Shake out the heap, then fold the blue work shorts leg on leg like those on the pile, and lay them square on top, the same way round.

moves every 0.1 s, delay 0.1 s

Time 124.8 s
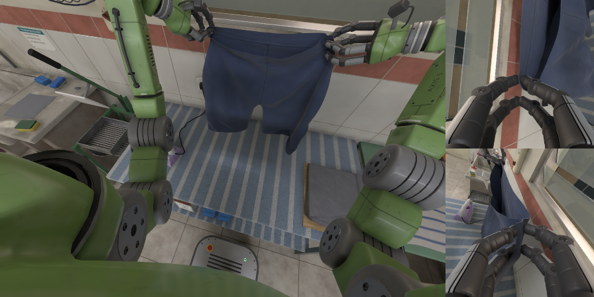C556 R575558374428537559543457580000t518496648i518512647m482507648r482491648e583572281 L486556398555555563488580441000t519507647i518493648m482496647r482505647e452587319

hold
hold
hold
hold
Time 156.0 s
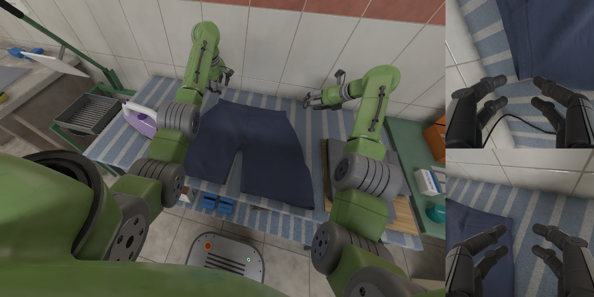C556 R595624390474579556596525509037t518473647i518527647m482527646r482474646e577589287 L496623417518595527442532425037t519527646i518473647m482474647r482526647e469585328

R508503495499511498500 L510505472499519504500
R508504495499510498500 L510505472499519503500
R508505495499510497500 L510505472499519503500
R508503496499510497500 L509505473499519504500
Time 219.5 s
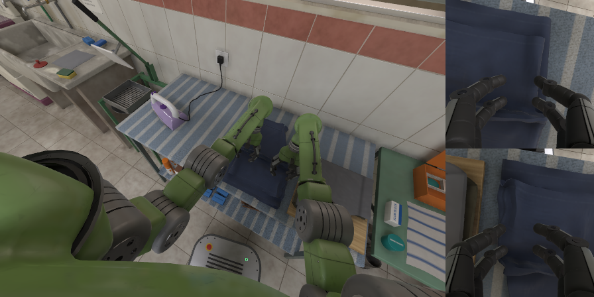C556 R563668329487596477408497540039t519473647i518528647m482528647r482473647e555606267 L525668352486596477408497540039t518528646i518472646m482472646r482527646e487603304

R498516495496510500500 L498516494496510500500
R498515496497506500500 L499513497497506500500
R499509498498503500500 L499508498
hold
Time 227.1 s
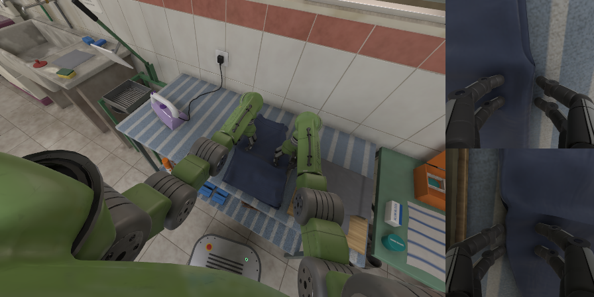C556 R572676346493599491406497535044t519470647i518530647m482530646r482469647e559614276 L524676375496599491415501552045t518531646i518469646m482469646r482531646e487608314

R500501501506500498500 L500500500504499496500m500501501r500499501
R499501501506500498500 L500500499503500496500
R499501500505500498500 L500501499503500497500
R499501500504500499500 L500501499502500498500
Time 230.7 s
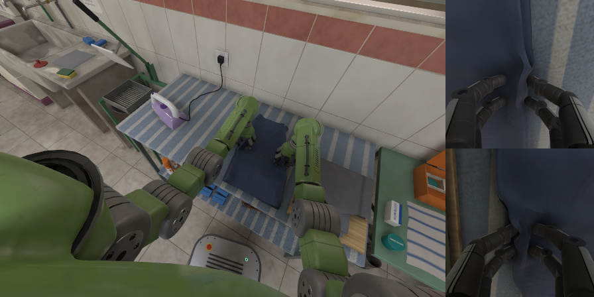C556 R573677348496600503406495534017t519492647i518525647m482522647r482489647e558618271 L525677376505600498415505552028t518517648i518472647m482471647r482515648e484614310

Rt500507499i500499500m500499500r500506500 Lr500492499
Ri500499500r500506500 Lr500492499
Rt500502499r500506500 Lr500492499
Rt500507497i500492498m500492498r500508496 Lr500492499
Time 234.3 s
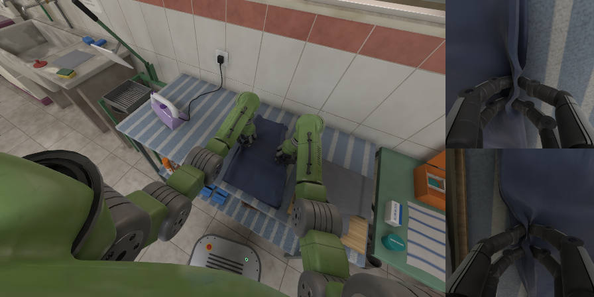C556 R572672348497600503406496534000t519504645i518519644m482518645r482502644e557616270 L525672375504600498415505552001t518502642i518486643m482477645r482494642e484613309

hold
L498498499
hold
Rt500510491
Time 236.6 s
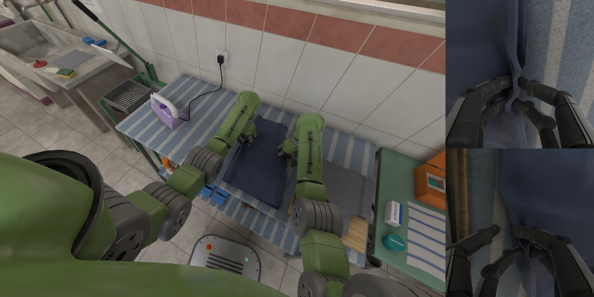C556 R572671348497600503406496534022t518464647i518502640m482518645r482502644e557616271 L525672375504600498415504552001t518503642i518486643m482477646r482494643e484612309

Ri500516506
hold
hold
R498500500501501499500
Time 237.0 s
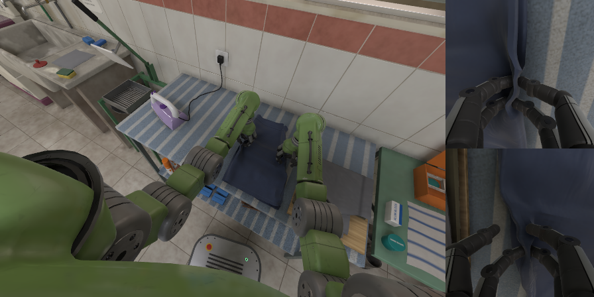C556 R572671348497600503406496534038t518464647i518518646m482518645r482502644e557616271 L525672375504600498415504552001t518503642i518486643m482477646r482494643e484612309

R497501501i500501500
R495502502502500499500
R493502503503500498500
R493504503503500497500
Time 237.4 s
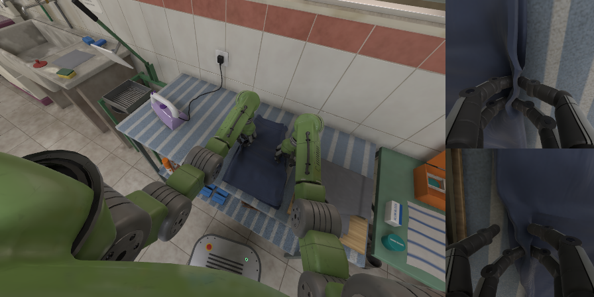C556 R571672349498600505406497535039t518464647i518519647m482518645r482502644e557616270 L525672375504600498415504552001t518503642i518486643m482478646r482494643e484612309

R493505502503500497500
R495507501
R497508500
R499506500
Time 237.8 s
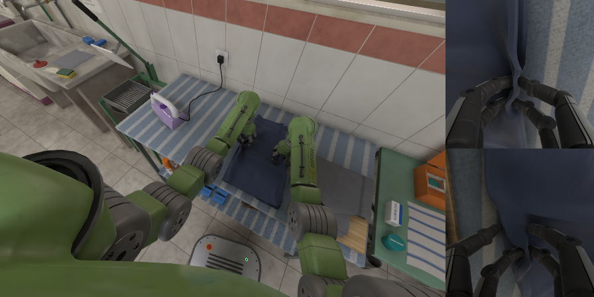C556 R569674350501600508406499535040t518464647i518520647m482518645r482502644e555618269 L525672375504600498415504552001t518503642i518486643m482478646r482494643e484612309

R499505499
hold
hold
hold
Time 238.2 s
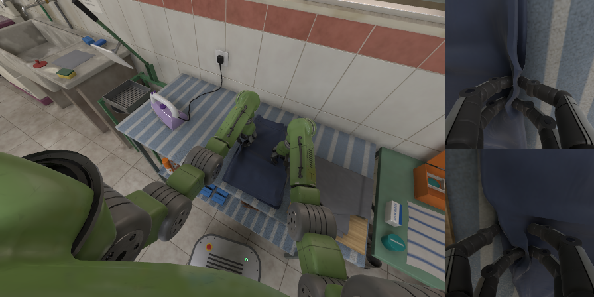C556 R569676350501600508406498535039t518464647i518519647m482518645r482502644e555619269 L525672375504600498415504552001t518503642i518486643m482478646r482494643e484612309

R499499499502501500500
R500499499504501499500
R500499498507500498500
R499499498508500498500
R499499498509500498500
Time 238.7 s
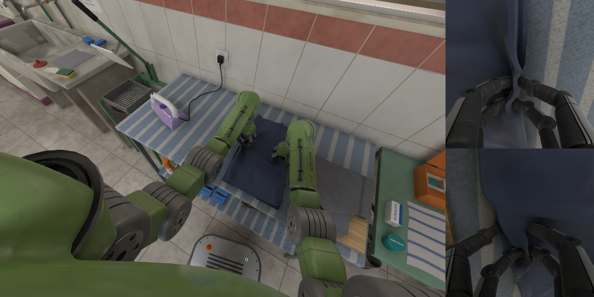C556 R569676350502599513406498535039t518464647i518519646m482518645r482502644e554621266 L525672375504600498415504552001t518503642i518486643m482478646r482494643e484612309

R500499498509500498500
R500499498509500497500
R500499498509501497500
R499499498507501498500
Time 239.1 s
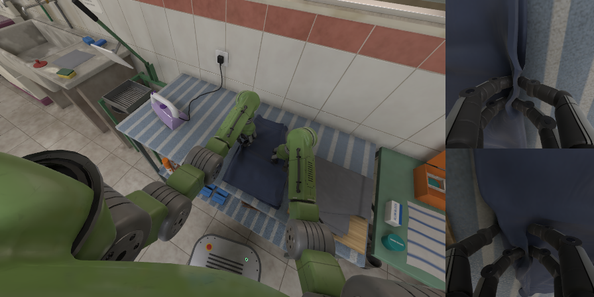C556 R569675350505597525406496535040t518464647i518520646m482518645r482502644e553625258 L525672375504600498415504552001t518503642i518486643m482478646r482494643e484612310

R500499498505500499500
R500499499503500499500
hold
hold
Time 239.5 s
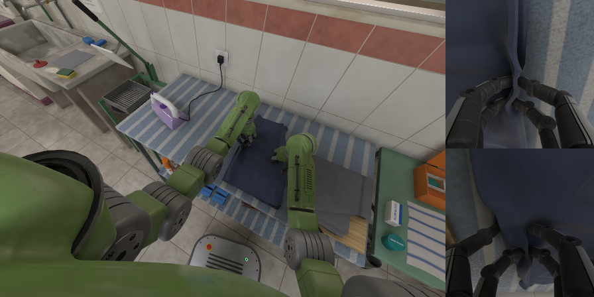C556 R569675350508594532407495535040t518464647i518520646m482518645r482502644e552627254 L525672375504600498415504552001t518503642i518486643m482478646r482494643e484612310

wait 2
R499501499
R499503499
R500503499
R500504499
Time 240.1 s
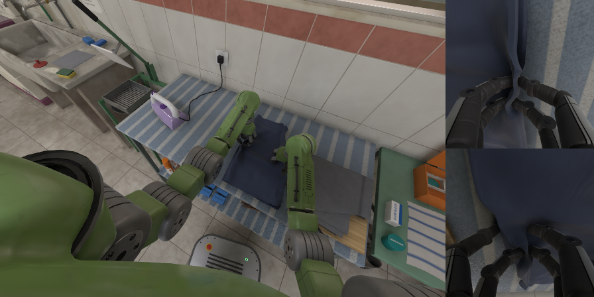C556 R569675350508594533407496535039t518464647i518519646m482518645r482502644e552627254 L525671375504600498415504552001t518503642i518486643m482478646r482494643e484612310

hold
hold
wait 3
Rt500515500
Rt500519500
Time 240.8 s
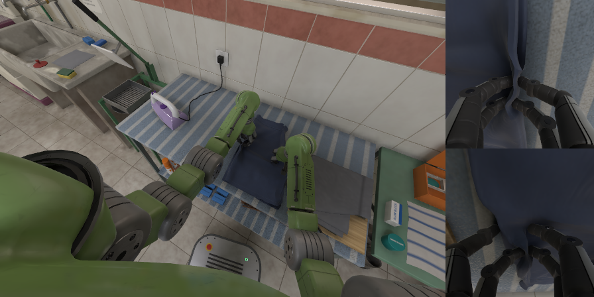C556 R569676350508594532407496535039t518464647i518520646m482518645r482502644e552627254 L525672376504600498415504552001t518503642i518486643m482478646r482494643e484612310

hold
hold
hold
hold
hold
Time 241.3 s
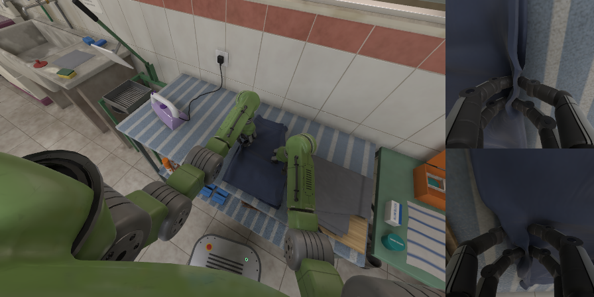C556 R569676350508594532407496535024t518480647i518520646m482518645r482502644e552627254 L525671376504600498415504552001t518503642i518486643m482478646r482494643e484612310

hold
hold
Rt500522494
Rt500523493
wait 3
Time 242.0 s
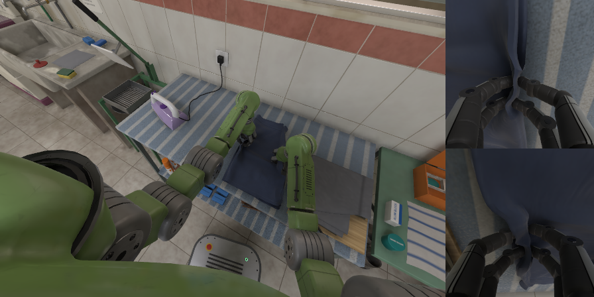C556 R569676350508594533407495535006t518498643i518521646m482518645r482502644e552627254 L525672376504600498415504552001t518503642i518486643m482478646r482494643e484612310

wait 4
Rt500491504m500476490r500519488
Ri500496501m500503502r500495503
hold
Ri500496500
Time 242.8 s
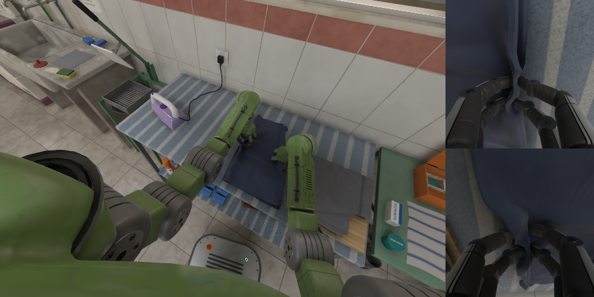C556 R569676350508594533407495535010t518494645i518520646m482518646r482501644e552627254 L525671376504600498415504552001t518503642i518486643m482478646r482494643e484612310

Rt500498501i500495500
Ri500495500
Ri500499499m500498499r500501499
Rt500511495i500483493m500481493r500517491
Rt500522488i500467483m500466483r500532479
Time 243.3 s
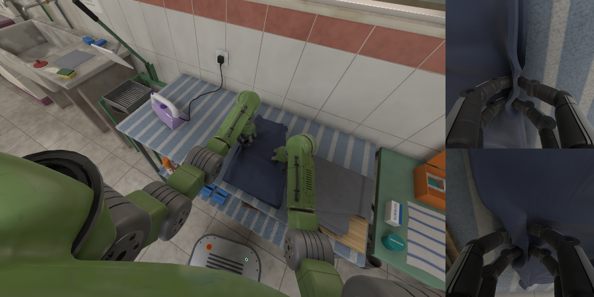C556 R569676350507594533407495535011t518491646i518518646m482519646r482498646e552627254 L525671376504600498415504552001t518503642i518486643m482478646r482494643e484612310

Rt500527482i500459475m500460475r500538469
Rt500525484i500465478
hold
hold
R499500499499500500500r500536470 L499498499
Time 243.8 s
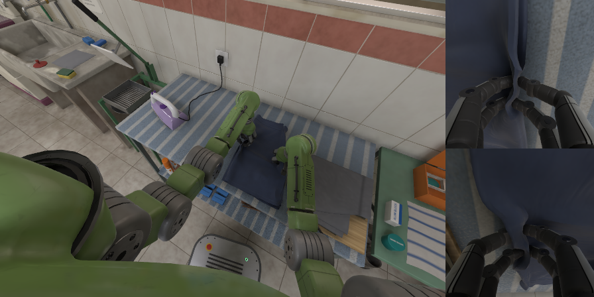C556 R569676350508594533407496535000t518495644i518511643m482516645r482501645e552627254 L525671375504600498415504552001t518503642i518486643m482478646r482494643e484612310

R499497499498500500500 L499497499
R499494499496500501500 L500495499
R499491499495500501500 L500493499
R499488500495500501500 L499492499
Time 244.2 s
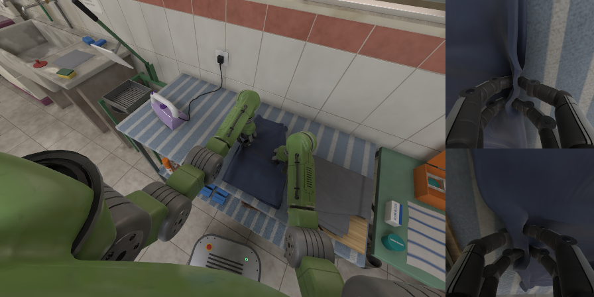C556 R569675349507596529407496536000t518495644i518511643m482516645r482501645e552626255 L525670375504600498415504552001t518503642i518486643m482478646r482494643e484612309

R499488500495500501500 L499492499
R499488499495500501500 L499493499
R500488499494500501500 L500493499
R500488499494500501500 L500492500
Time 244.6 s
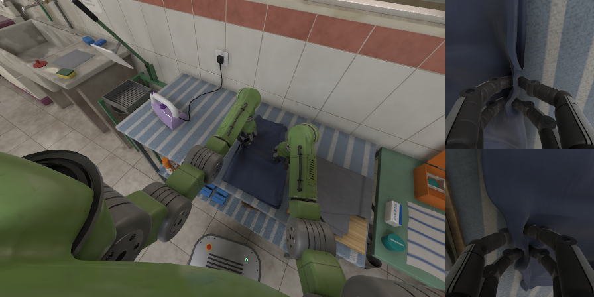C556 R569670349506597522407497536000t518495644i518511643m482516645r482501645e553623260 L525668375504600498415504552001t518503642i518486643m482478646r482494643e484611309

R500488500494500501500 L500492500
R500489499495500501500 L499492499
R499488499495500500500 L499493498
R499491499495500500500 L499494499
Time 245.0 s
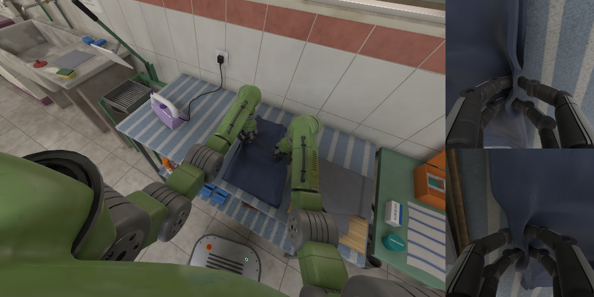C556 R569666349504599514407499536000t518495644i518511643m482516645r482501645e554618265 L525665375504600498415504552001t518503642i518486643m482478646r482494643e484610309

R499492500 L500495499
R500496499
R500498499499500500500
hold
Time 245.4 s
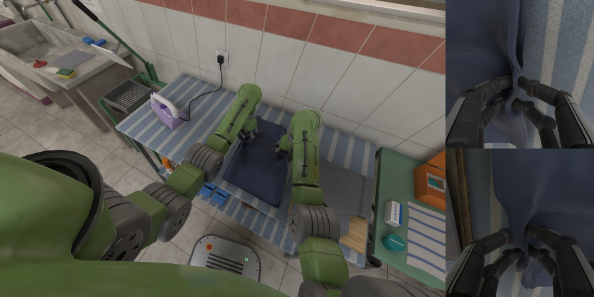C556 R569664349504599510407500536000t518495644i518511643m482516645r482501645e554616267 L525664375504600498415504552001t518503642i518486643m482478646r482494643e484609310

hold
hold
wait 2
R500494498 L499493499
R499488498501500500500 L499487499501500500500
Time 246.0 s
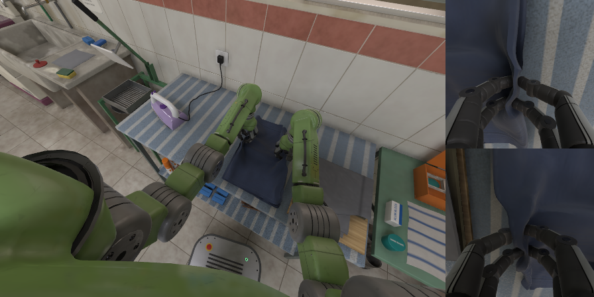C556 R569664349504599510407500536000t518495644i518511643m482516645r482501645e554615268 L525664375504600498415504552001t518503642i518486643m482478646r482494643e484609310

R499480499 L499480499
R499475499501500499500 L499476499502500500500
R499472500 L499474499503500500500
R499473499 L499474499
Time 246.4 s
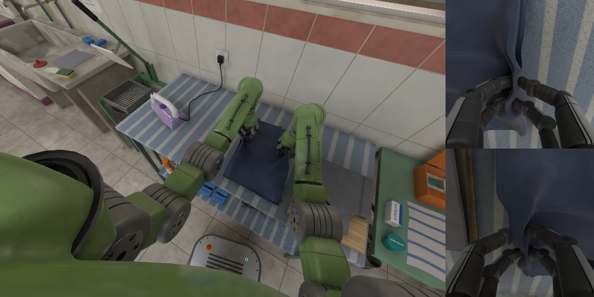C556 R569656349505599511407501536000t518495644i518511643m482516645r482501645e554613268 L525656375504600501415503552001t518503642i518486643m482478646r482494643e484607309

R499472500501500499500 L499472499502500499500
R500473499 L499472500502500499500
R499473499501500499500 L498473500503500500500
R499472500 L498473500503500500500
